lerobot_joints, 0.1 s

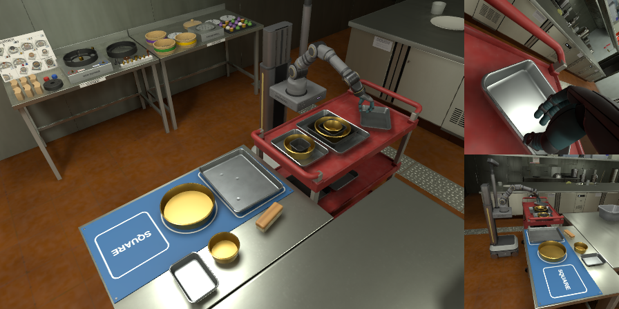R joints 10 32 0 72 33 54 -69, 606 -18 926, 4 -7 -100, 74 68 -2, 23, tips 13 18 105, 18 55 104, 4 53 103. Torso joints 435. Base. Camera 1459 -1495 1990, -63 42 -66, 59 81 -5
{"j1.pos": 10.1, "j2.pos": 32.1, "j3.pos": -0.5, "j4.pos": 72.2, "j5.pos": 32.8, "j6.pos": 53.8, "j7.pos": -69.0, "grip.pos": 29, "thumb_x.pos": 13.4, "thumb_y.pos": 18.4, "thumb_z.pos": 104.8, "index_x.pos": 17.9, "index_y.pos": 55.2, "index_z.pos": 104.4, "middle_x.pos": 3.8, "middle_y.pos": 53.2, "middle_z.pos": 103.5, "t1.pos": 434.9, "forward.pos": 0.0, "left.pos": 0.0, "turn_left.pos": 0.0}

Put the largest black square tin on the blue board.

{"j1.pos": 6.0, "j2.pos": 27.2, "j3.pos": -4.5, "j4.pos": 75.5, "j5.pos": 30.0, "j6.pos": 49.8, "j7.pos": -54.8, "grip.pos": 29, "thumb_x.pos": 12.4, "thumb_y.pos": 20.5, "thumb_z.pos": 104.4, "index_x.pos": 17.9, "index_y.pos": 57.1, "index_z.pos": 105.3, "middle_x.pos": 3.4, "middle_y.pos": 57.0, "middle_z.pos": 104.9, "t1.pos": 434.9, "forward.pos": -0.1, "left.pos": -0.1, "turn_left.pos": 0.0}
